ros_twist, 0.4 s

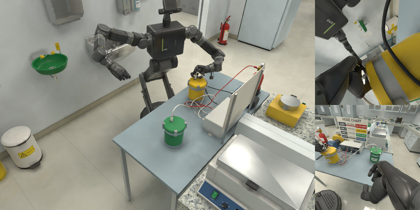R 397 -473 311, -18 49 -85, 94 34 0, 15, tips 18 26 107, 17 68 108, 6 44 75, -10 40 66, -21 39 59. L 443 33 197, 61 -79 -8, 78 62 -5, 1, tips 16 -36 106, 18 -58 108, 6 -45 63, -10 -43 55, -22 -42 51. Base. Camera 1627 -799 1126, -70 31 -64, 40 91 0

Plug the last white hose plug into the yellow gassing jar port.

right_twist: {linear: {x: 0.000, y: 0.000, z: 0.000}, angular: {x: 0.00, y: 0.00, z: 0.00}}
right_gripper: {position: 0.015}
right_thumb: {thumb_x: 0.000, thumb_y: 0.000, thumb_z: 0.000}
right_index: {index_x: 0.000, index_y: 0.000, index_z: 0.000}
right_middle: {middle_x: 0.000, middle_y: 0.000, middle_z: 0.000}
right_ring: {ring_x: 0.000, ring_y: 0.000, ring_z: 0.000}
right_little: {little_x: 0.000, little_y: 0.000, little_z: 0.000}
left_twist: {linear: {x: 0.004, y: 0.001, z: -0.009}, angular: {x: -0.04, y: 0.17, z: 0.00}}
left_gripper: {position: 0.000}
left_thumb: {thumb_x: -0.002, thumb_y: -0.001, thumb_z: -0.004}
left_index: {index_x: -0.001, index_y: -0.001, index_z: 0.002}
left_middle: {middle_x: 0.000, middle_y: 0.000, middle_z: 0.000}
left_ring: {ring_x: 0.000, ring_y: 0.000, ring_z: 0.000}
left_little: {little_x: 0.000, little_y: 0.000, little_z: 0.000}
cmd_vel: {linear: {x: 0.000, y: 0.000}, angular: {z: 0.000}}
